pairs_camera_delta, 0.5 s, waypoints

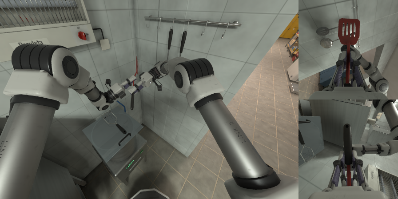R -92 -42 561, -73 65 -21, -7 -38 -92, 19. L -92 -119 591, 75 -63 20, -7 -37 -93, 8. Camera 1628, 0 -73 -68

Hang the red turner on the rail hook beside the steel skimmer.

R: position x=+0 y=+0 z=+0 rotation rx=+0.1 ry=+0.0 rz=+0.0 grip=-19 | L: position x=+0 y=+0 z=+0 grip=+40
